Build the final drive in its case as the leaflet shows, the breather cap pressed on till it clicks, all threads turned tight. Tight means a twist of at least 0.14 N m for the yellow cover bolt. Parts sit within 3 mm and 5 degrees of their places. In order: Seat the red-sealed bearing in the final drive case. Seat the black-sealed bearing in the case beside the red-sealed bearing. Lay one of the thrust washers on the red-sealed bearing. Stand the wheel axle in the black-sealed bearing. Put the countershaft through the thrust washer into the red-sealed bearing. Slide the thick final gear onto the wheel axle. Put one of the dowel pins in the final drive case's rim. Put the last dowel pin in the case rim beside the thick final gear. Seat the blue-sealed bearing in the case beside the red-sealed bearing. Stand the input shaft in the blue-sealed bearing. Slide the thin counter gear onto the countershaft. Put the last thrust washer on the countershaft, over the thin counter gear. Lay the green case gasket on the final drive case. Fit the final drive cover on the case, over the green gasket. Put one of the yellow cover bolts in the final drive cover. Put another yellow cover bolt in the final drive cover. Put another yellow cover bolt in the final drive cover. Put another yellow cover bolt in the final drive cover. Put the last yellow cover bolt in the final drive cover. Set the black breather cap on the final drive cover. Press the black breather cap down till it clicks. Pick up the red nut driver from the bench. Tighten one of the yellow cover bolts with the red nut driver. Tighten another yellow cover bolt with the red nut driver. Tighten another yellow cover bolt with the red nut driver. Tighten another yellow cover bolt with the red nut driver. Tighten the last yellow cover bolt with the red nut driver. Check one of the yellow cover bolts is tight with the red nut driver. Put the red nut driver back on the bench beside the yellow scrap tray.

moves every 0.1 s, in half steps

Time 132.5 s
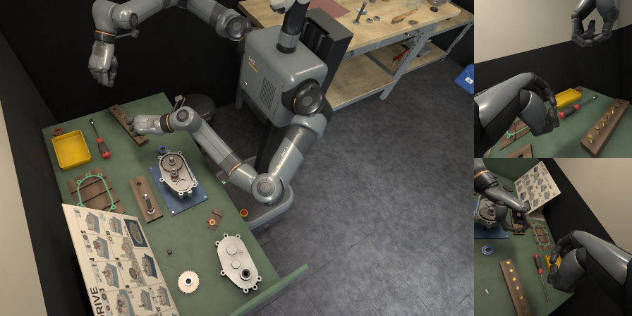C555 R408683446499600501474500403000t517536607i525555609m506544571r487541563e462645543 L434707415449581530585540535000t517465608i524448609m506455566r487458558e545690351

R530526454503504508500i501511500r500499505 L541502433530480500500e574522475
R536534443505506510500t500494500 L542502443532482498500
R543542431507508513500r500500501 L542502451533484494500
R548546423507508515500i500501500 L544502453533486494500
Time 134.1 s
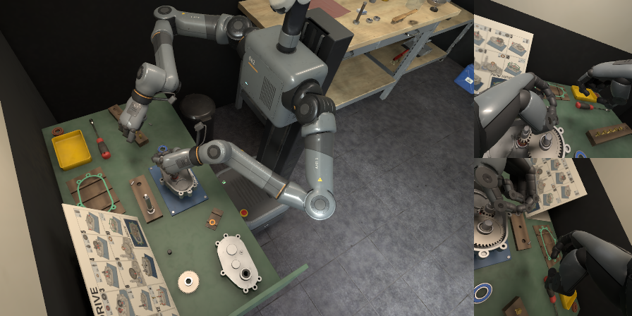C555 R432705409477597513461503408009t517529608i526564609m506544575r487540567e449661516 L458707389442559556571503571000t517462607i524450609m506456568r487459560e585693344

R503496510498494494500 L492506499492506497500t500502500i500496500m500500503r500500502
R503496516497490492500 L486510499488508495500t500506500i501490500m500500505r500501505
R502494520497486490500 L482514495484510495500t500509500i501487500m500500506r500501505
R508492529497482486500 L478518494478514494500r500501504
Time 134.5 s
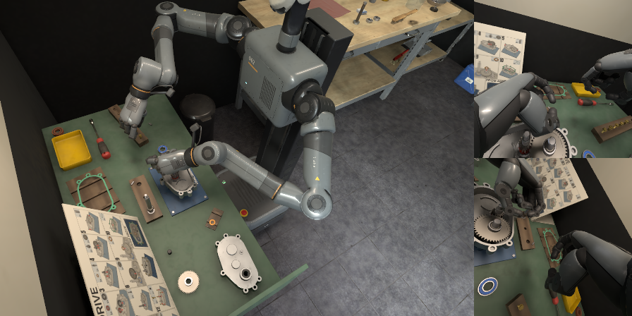C555 R433704413483598509469504405009t517529608i526564609m506544575r487540567e450659521 L454710388448567553576507565003t517468607i525440608m506456574r487460565e581691342

R509490535495480484500 L476520494475518492500r500500502
R509488539493478481500 L476520494473520492500
R509490539493478483500 L474520494471520492500
R508492531495482486500 L467530491473520490500
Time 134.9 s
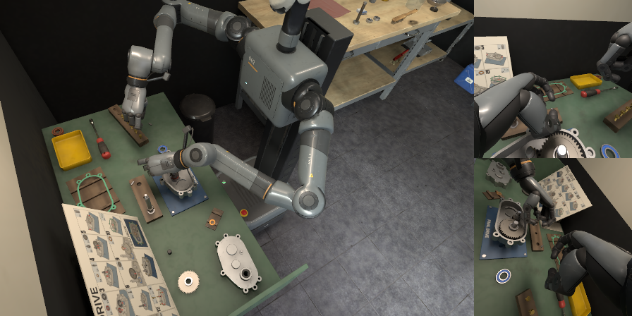C555 R435702421494600503485502401009t517529608i526564609m506544575r487540567e454656531 L449715387460580545585514551008t517471607i525437609m506456575r487460566e573685340

R506494521495486488500 L457540489475522488500
R503494514497490492500 L457540487475524488500
R501496510498492494500 L461534489475524488500
R502498506 L461536489477524486500e439464505
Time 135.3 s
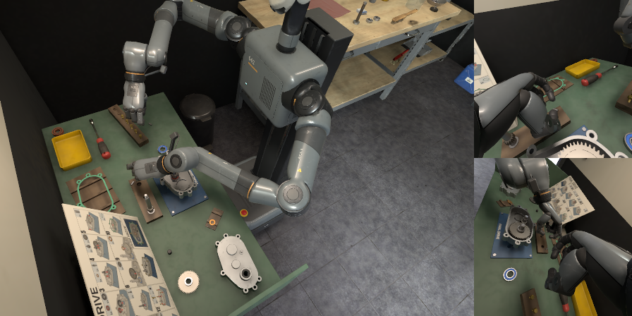C555 R436701423500600500493500400009t517529608i526564609m506544575r487540567e456654535 L441725384476590535594513532008t517471607i525437609m506456575r487460566e561679340

L457540491477524486500e433464511
L461534491479524486500
L471526492481526485500
L475520492483526485500
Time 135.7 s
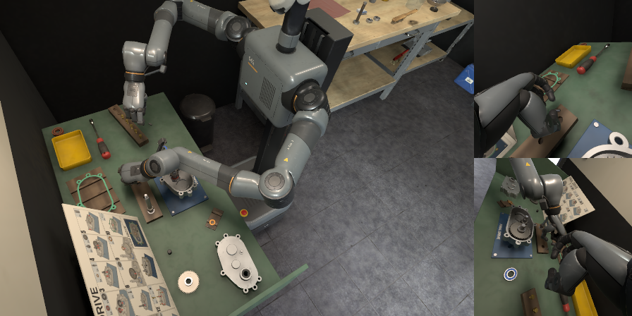C555 R436700423500600500493500400009t517529608i526564609m506544575r487540567e456654535 L433732382492597524599505511008t517471607i525437609m506456575r487460566e547671343

L476520494483524485500
L478518496485520487500
L482516499489516489500
L486512497492512493500
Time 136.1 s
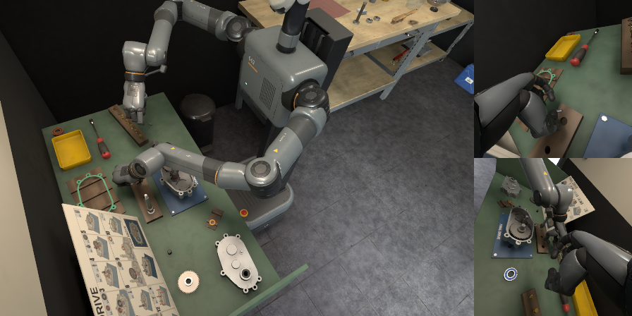C555 R436700423500600500493500400009t517529608i526564609m506544575r487540567e456654535 L429736381504599515600496496008t517471607i525437609m506456575r487460566e537667348

L490508497494508496500
hold
L500500500
hold
hold
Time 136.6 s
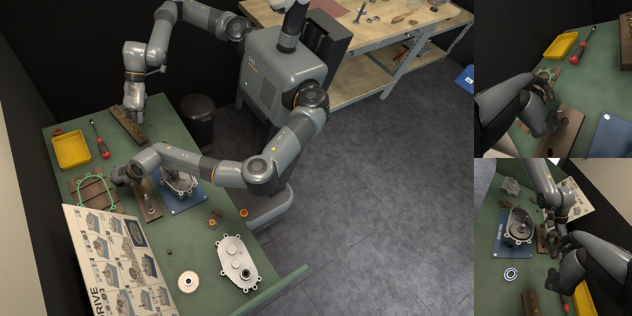C555 R436700423500600500493500400009t517529608i526564609m506544575r487540567e456654535 L428737380506599513600495494008t517471607i525437609m506456575r487460566e534667349

L500510500
L500520500
L500526500498498500500
L498524500
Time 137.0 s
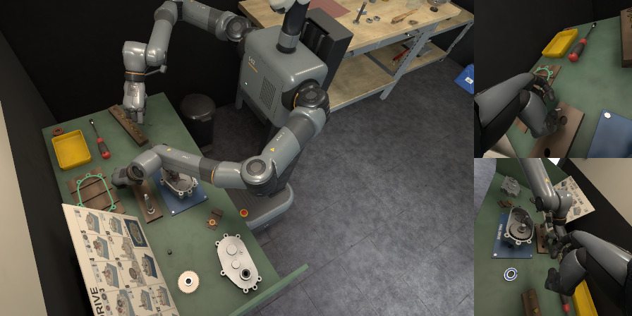C555 R436700423500600500493500400009t517529608i526564609m506544575r487540567e456654535 L428741380506599513600495495008t517471607i525437609m506456575r487460566e534669350

L500520502
L502516500
L502514500
L500512500
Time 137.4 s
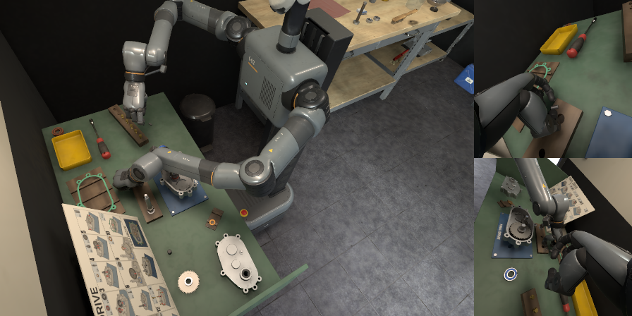C555 R436700423500600500493500400009t517529608i526564609m506544575r487540567e456654535 L428745380506599513600495495008t517471607i525437609m506456575r487460566e534671351

hold
L500502500
Lt500497500i500502500
Lt500495500i499504500
hold
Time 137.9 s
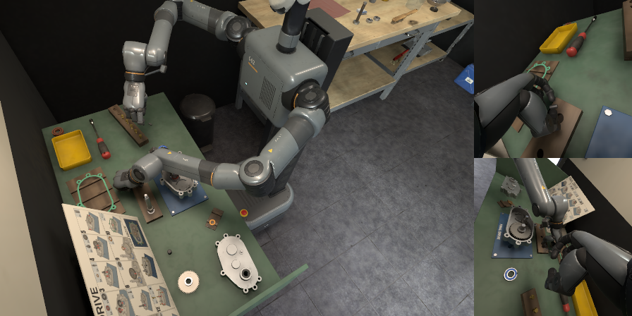C555 R436700423500600500493500400009t517529608i526564609m506544575r487540567e456654535 L428746380506599513600495495005t517469607i525438609m506456575r487460566e534671351

L500500500i500504500
Lt500498500i500504500
Lt500498500i500504500
Lt500497500i500504500
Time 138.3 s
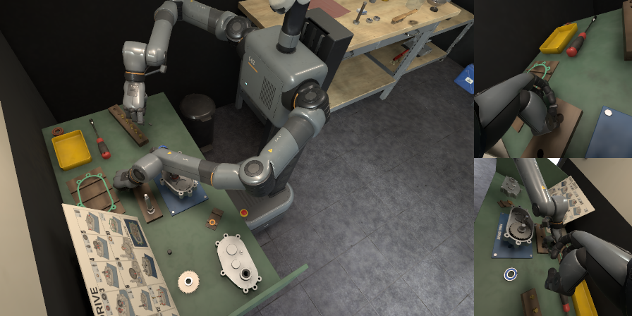C555 R436700423500600500493500400009t517529608i526564609m506544575r487540567e456654535 L428746380506599513600495495000t517465607i525443608m506456575r487460566e534671351

Lt500497500i500504500
Lt500496500i500502500
Lt500500499i500501499m500500499
Lt501499499m500500497r500500498
